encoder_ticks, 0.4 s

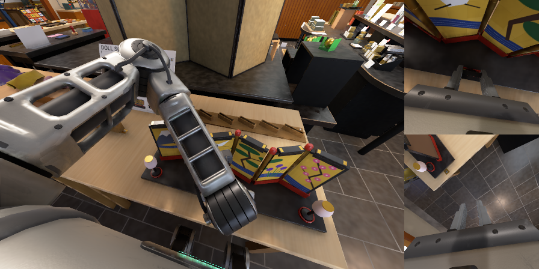R joints 132 76 -116 97 -79 104 -46, 390 -430 262, 0 0 -100, 91 -42 0, 24. L joints 93 0 -116 130 -124 87 137, 274 -3 52, 44 0 -90, 0 -100 0, 39. Torso joints 351. Base. Head 16 48. Camera 116 22 462, 64 18 -74, 28 -96 0
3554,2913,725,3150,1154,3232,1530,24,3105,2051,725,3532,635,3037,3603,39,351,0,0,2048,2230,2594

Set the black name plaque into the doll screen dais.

3554,2912,725,3149,1154,3231,1529,25,3091,2051,705,3527,606,3027,3606,29,351,0,0,2048,2229,2593
